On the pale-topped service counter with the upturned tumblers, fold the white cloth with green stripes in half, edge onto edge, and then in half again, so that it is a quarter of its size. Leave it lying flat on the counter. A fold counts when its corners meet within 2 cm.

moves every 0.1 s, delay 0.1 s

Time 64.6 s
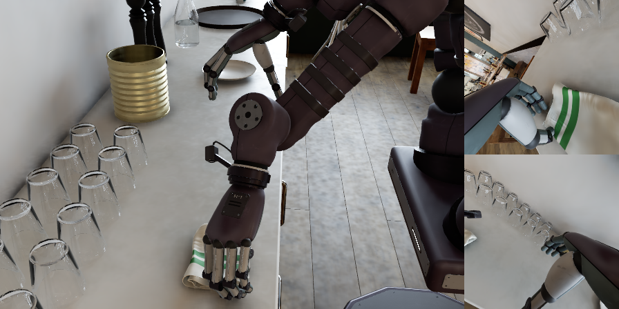C531 R505594457500600500401500511114t515476637i521609641m504609641r487610636l472611618e608526508 L499637377515598490553501585036t515484639i521433640m504432640r488432636l472429621e583534426

L497501496501488499500t500495500i500505500m500504500r500505500l500505500
L496501496501487499500t501496500i500505500m500505500r500505500l500505500
L497501496501486499500t501497500i500504500l500505500
L497501497501486500500t501498500i500499500m500501500r500505500l500505500
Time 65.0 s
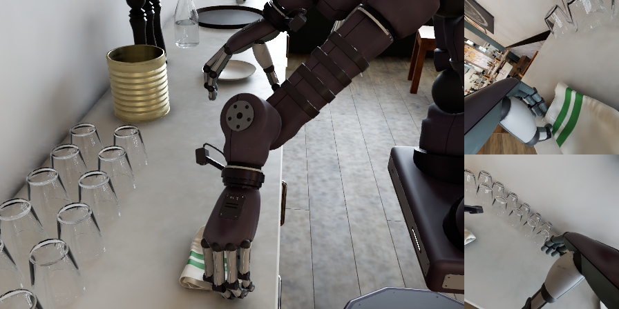C531 R504594457500600500401500511114t515476637i521609641m504609641r487610636l472611618e608526507 L498637376517598492544500590023t514477639i521440640m504439640r488439636l472436621e580536426

L499501498501489500500t501493499i500502500m500502500r500505500l500505500
Lt502492498i500502499l500504500
hold
L501500500t501496499i500502499m500502499r500502500l500502500
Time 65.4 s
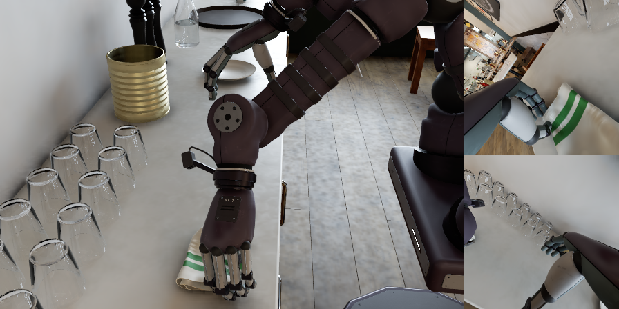C531 R504594457500600500401500511114t515476637i521609641m504609641r487610636l472611618e608526507 L497637375518598495532499595013t514471639i521443639m504443640r488445636l472442621e577538426

Li500501500
hold
Lm500501500r500501500l500501500
Lt500500501i500500501
Lt500501501
L501497500t500502501r500501500l500501500
L501494499r500502500l500502500
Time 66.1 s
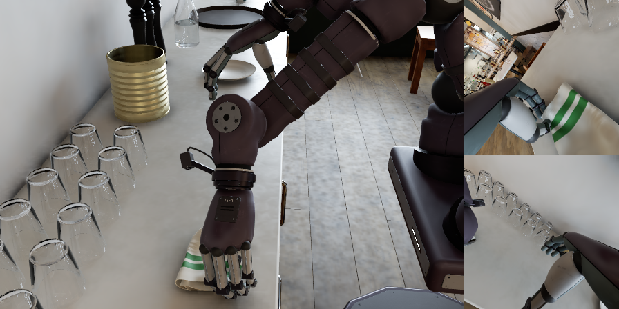C531 R504594457500600500401500511114t515476637i521609641m504609641r487610636l472611618e608526507 L497637375518598495531499595009t515469638i521445639m504445639r488447636l472445621e576538426

L500493497m500500501
L499492494
L499492493t500501501
L499489492500501500500i500500501m500501500
